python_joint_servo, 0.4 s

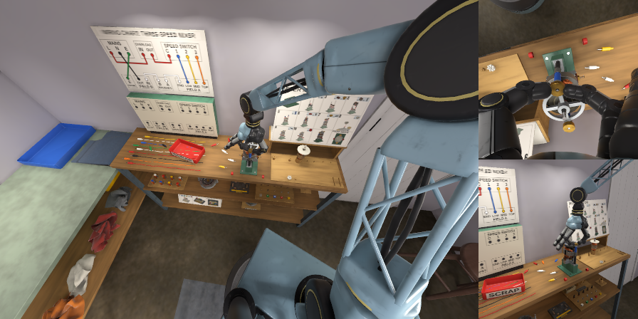R joints -26 26 29 109 -16 49 -35, 464 458 186, -1 0 -100, -14 99 0, 17, tips 0 -22 156, 30 117 163, 0 18 158, -30 117 164. Torso joints 530. Camera 15 242 805, 50 31 -81, 53 -85 0
arm.servo_j([-0.458, 0.447, 0.499, 1.906, -0.278, 0.857, -0.610])
arm.gripper.move(0.017)
arm.move_thumb(0.000, -0.022, 0.156)
arm.move_index(0.030, 0.117, 0.163)
arm.move_middle(0.000, 0.018, 0.158)
arm.move_ring(-0.030, 0.117, 0.164)
torso.move(0.530)

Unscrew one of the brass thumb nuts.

arm.servo_j([-0.323, 0.488, 0.677, 1.906, -0.391, 0.885, -1.264])
arm.gripper.move(0.003)
arm.move_thumb(0.000, -0.020, 0.156)
arm.move_index(0.030, 0.104, 0.172)
arm.move_middle(0.000, 0.012, 0.157)
arm.move_ring(-0.030, 0.107, 0.171)
